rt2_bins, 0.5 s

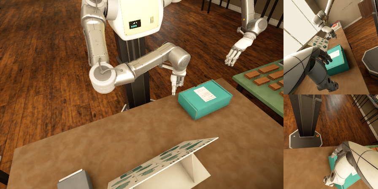R 431 31 961, 24 -25 -94, -66 67 -34, 46, tips 12 8 134, 16 93 135, 7 47 81, -11 43 71. L 417 456 993, 5 -20 -98, -24 95 -21, 70, tips 12 -8 134, 25 -94 135, 7 -94 135, -11 -94 132. Base. Camera 975 -379 1595, -67 26 -70, 43 90 -8

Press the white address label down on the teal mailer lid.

1 128 128 128 128 128 128 141 128 128 128 128 128 128 128 128 128 128 128 128 128 128 128 128 128 128 82 128 128 128 128 128 128 128 128 128 128 128 128 128 128 128
